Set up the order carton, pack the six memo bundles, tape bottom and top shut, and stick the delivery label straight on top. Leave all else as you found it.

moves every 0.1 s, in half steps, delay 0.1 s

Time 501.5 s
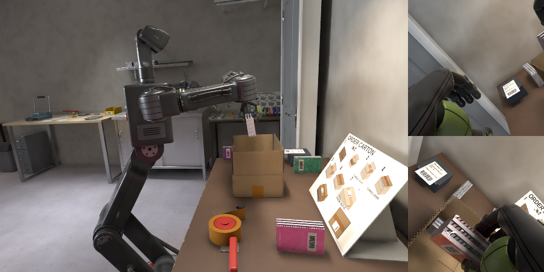C513 R555548546494600498600506498031t515522624i520568626m505567625r488565622l472564609e536507471 L527540611546588493413547513046t515484624i521423626m504422625r488422621l473420609e412511644

hold
R506540501500500502500
R513584506499500506500
R511596508
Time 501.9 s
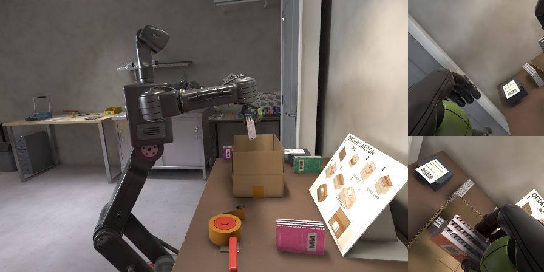C513 R556555547493600498600507498031t515522624i520568626m505567625r488565622l472564609e536509471 L527540611546588493413547513046t515484624i521423626m504422625r488422621l473420609e412511644

R505586509500500502500
R499586508e496546512
R495584505e496540514
R496584501e495544509
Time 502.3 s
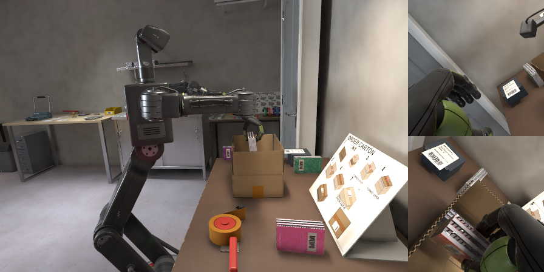C513 R558573549491600497600509498031t515522624i520568626m505567625r488565622l472564609e536520473 L527540611546588493413547513046t515484624i521423626m504422625r488422621l473420609e412510644

R496586499e493548507
R498580498e491546507
R500578498e491540509
R500562498
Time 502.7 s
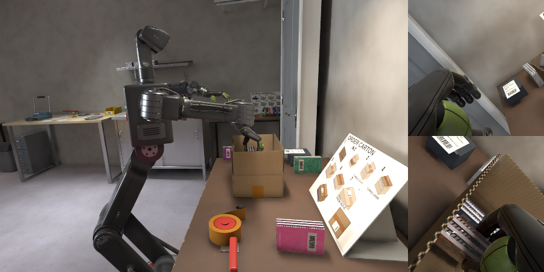C513 R557595550491600497600509497031t515522624i520568626m505567625r488565622l472564609e535530475 L527540611546588493413547513046t515484624i521423626m504422625r488422621l473420609e412511644

R502544498
R510530501
R514518504
R510506501
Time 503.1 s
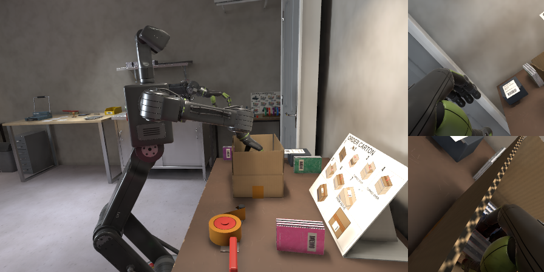C513 R559605550491600497600509497031t515522624i520568626m505567625r488565622l472564609e533536477 L527540611546588493413547513046t515484624i521423626m504422625r488422621l473420609e412511644

hold
R500496498
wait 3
R498498498t500523494i500486496m500492497r501496499
Rt501500500i500499500m500499500r500499500
Rt500498500i500502500m500502500r500502500l500502500
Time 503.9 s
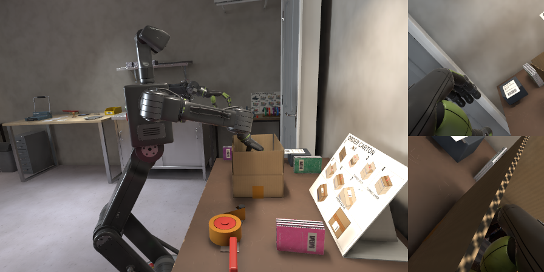C513 R560606551491600498600509497031t515522624i520568626m505567626r488565622l472564609e533537477 L527540611546588493413547513046t515484624i521423626m504422625r488422621l473420609e412511644

Rt500496500i500504500m500504500r500504500l500505500
Rt500492499i500511499m500511499r500514500l500513500
Rt500494500i501509500m500512500r500512500l500513500
Rt499496500i501505500m500511500l500511500
